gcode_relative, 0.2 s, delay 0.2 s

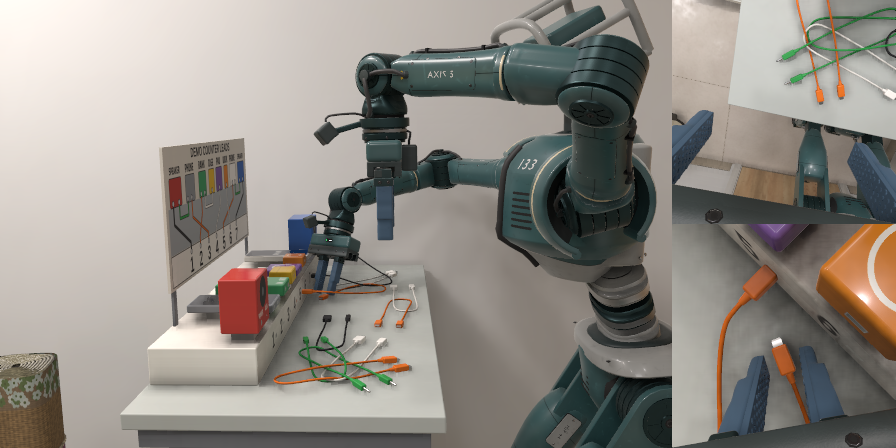R 518 -222 23, 21 35 -91, 85 -53 0, 26. L 362 319 244, 0 0 -100, 0 -100 0, 110. Base. Camera 334 1325 392, 10 -98 -14, -100 -10 -3

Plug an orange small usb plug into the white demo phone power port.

T1 G91 G1 X0.6 Y0.0 Z-0.4
